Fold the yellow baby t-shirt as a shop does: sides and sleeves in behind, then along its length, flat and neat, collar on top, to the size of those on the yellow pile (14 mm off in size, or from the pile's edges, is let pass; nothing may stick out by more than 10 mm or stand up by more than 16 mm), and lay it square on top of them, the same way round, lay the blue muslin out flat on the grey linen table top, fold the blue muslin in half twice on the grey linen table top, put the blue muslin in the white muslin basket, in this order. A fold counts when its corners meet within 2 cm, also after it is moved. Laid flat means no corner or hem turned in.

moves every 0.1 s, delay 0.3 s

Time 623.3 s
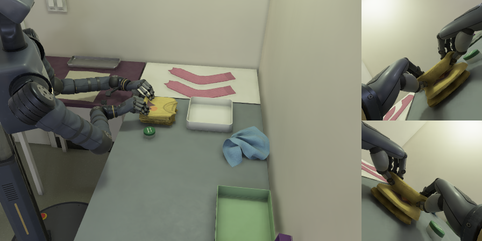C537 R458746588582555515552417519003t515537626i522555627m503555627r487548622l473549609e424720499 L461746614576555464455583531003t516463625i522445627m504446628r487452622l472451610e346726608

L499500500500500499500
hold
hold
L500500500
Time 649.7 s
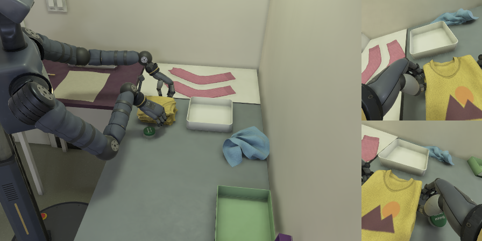C537 R474750578506594533596504472018t515531624i521563625m504563625r487563622l472566610e432719491 L481748619497594465401493489015t515468624i521438625m504438625r487437621l472435609e379698631

R501497492 L501499506
R501495492499496499500 L501499506
R502493492498491498500 L501499506
R504490491498487497500 L501499506500501499500
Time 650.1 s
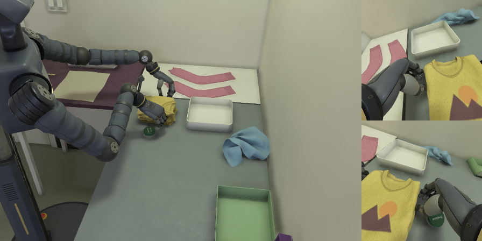C537 R474749576506594533596504472018t515531624i521563625m504563625r487563622l472566610e432720489 L481748621497594465401493489015t515468624i521438625m504438625r487437621l472435609e379698631

R504487490498486497500 L501499506500502499500
R505485489497486496500 L501498506499502499500
R506483489497486496500 L501497506499502499500
R507482489498485497500 L501496506500502500500
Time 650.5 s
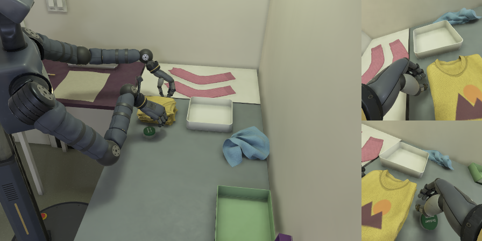C537 R475746572505595532599500483018t515531624i521563625m504563625r487563622l472566610e435719483 L481747624497594465401493490015t515468624i521438625m504438625r487437621l472435609e380697631

R507482488498485497500e517489479 L501496506500503500500
R508483488497486497500e517487480 L501495506499503499500
R509484488496485497500 L501495506499502499500
R511483488496485497500 L501494507500502499500
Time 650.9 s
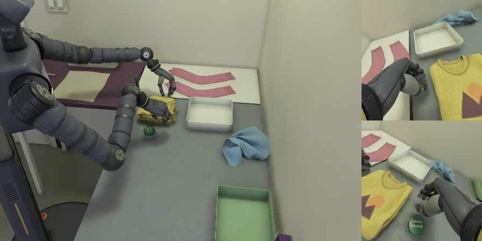C537 R477739567503596529600495506018t515531624i521563625m504563625r487563622l472566610e441717474 L482746627497593464400494493015t515468624i521438625m504438625r487437621l472435609e381696631

R512483488495485498500 L501494506500502499500
R513482488496485498500 L502494506499502499500
R514482488496486497500 L502494506499502500500
R514483488496487497500 L502493505500502500500
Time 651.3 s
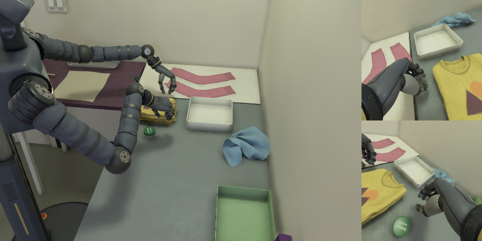C537 R481732562502597524595491528018t515531624i521563625m504563625r487563622l472566610e448711466 L482744629497593464400495497015t515468624i521438625m504438625r487437621l472435609e382695631

R513485489497488498500 L501494504500502499500
R511488491497490499500 L501495503
R509490493498492499500 L501495503500501500500
R507492495499494499500 L501496502500501500500
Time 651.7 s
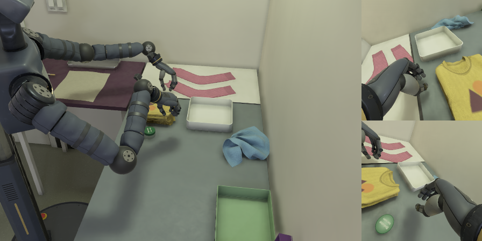C537 R487724556502598518586489549018t515531624i521563625m504563625r487563622l472566610e454704459 L483741632496593463400496500015t515468624i521438625m504438625r487437622l472435609e385693631

R505495496499496499500 L500498501
R502497498
hold
hold
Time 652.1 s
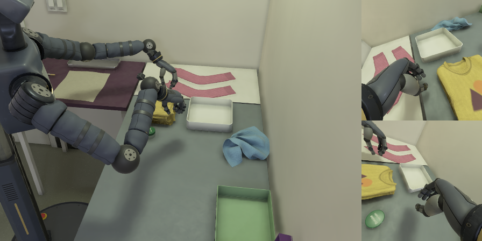C537 R492719553501599515579490560018t515531624i521563625m504563625r487563622l472566610e456699455 L484739633496593463400497502015t515468624i521438625m504438625r487437621l472435609e386692631

R500500500
Rt500496500i500504500m500504500r500505500l500504500 L500500500
R499500502499499500500t500489500i500511500m500511500r500511500l501511500
R497500504499498500500r500511500
R496500506499497500500
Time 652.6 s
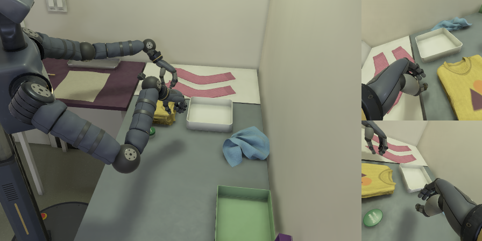C537 R492719553502599514578490562018t515530624i521563625m504563625r487563622l472566610e457698455 L484739633496593463400497502015t515468624i521438625m504438625r487437621l472435609e386692631

R495501508499495499500
R493502511498494499500
R492502513498493499500
R492502515498492499500
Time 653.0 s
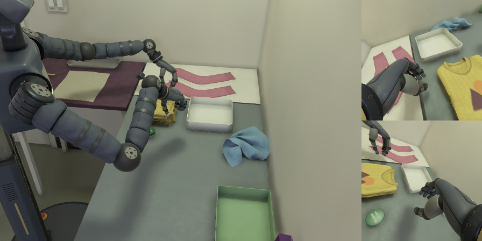C537 R491719555501599513576490565039t515520624i521574625m504574625r487575622l473576610e457698456 L484739633496593463400497502015t515468624i521438625m504438625r487437621l472435609e386692631

R491504515497491498500
R491505515497490498500
R491506515497490499500e503496510
R492507514497491499500e503496510
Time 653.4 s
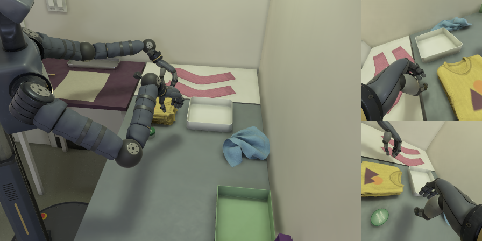C537 R487720560502600510567492573039t515520624i521574625m504574625r487575622l473576610e458698461 L484739633496593463400497502015t515468624i521438625m504438625r487437622l472435609e386692631

R493507513498491498500
R493508512498490498500
R493509512497490499500
R494510511497491499500
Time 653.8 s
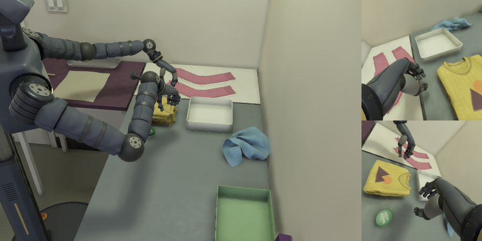C537 R484723567503600505556494583039t515520624i521574625m504574625r487575622l473576610e459696466 L484739633496593463400497502015t515468624i521438625m504438625r487437622l472435609e386692631

R494510511497491499500
R495510511497490498500
R496511510498490498500
R495514509498492499500
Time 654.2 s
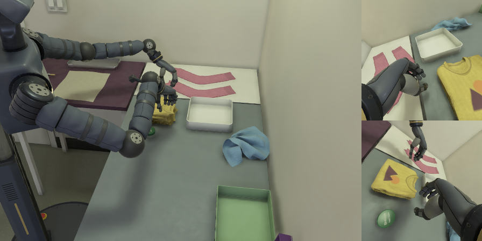C537 R481727572505600502543497590039t515520624i521574625m504574625r487575622l473576610e459696470 L484739633496593463400497502015t515468624i521438625m504438625r487437621l472435609e386692631

R496516509499493500500
R497519508500493500500
R497521506500493500500
R498520503 L500500500
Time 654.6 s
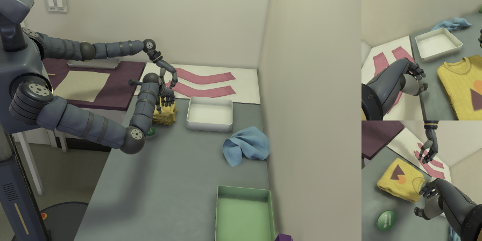C537 R479733576507600499530499595039t515520624i521574625m504574625r487575622l473576610e459696475 L484739633496593463400497502015t515468624i521438625m504438625r487437621l472435609e386692631

R500517501500498500500
R500514500
R500512500
R499508499
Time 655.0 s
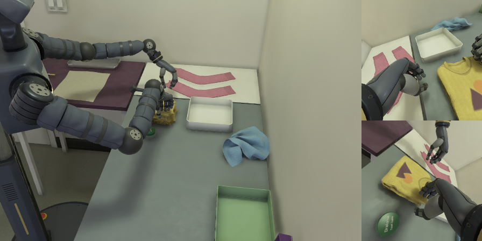C537 R478741578507600499522500598039t515520624i521574625m504574625r487575622l473576610e457698477 L484739633496593463400497502015t515468624i521438625m504438625r487437621l472435609e386692631

R500505499
hold
R500501500
hold
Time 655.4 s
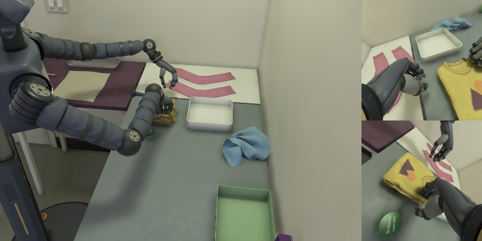C537 R478746578507600499521500598039t515520624i521574625m504574625r487575622l473576610e456700477 L484739633496593463400497502015t515468624i521438625m504438625r487437621l472435609e386692631

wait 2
R500502500
R500503500i500501500
R500503500
R500503499
R500504499
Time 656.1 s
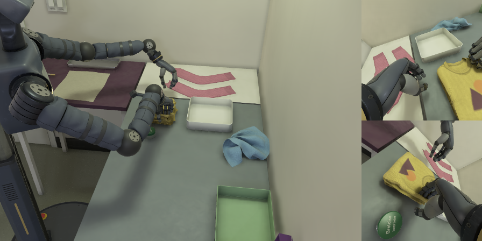C537 R478747579507600499521500598039t515520624i521574625m504574625r487575622l473576610e455701477 L484739633496593463400497502015t515468624i521438625m504438625r487437621l472435609e386692631

hold
Rm499501501
R500504500
hold
